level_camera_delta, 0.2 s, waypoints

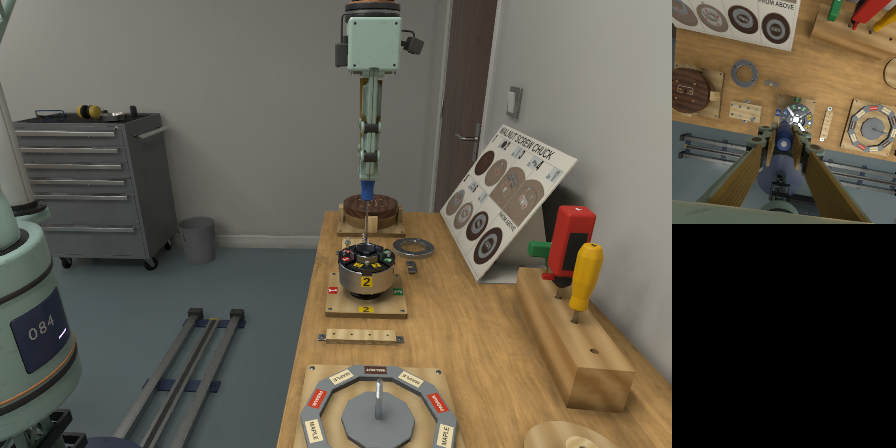R 59 188 752, 0 100 0, 1 0 -100, 25. Camera 432, 0 38 93, 100 0 0

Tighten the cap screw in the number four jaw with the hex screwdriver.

R500500500500460500475
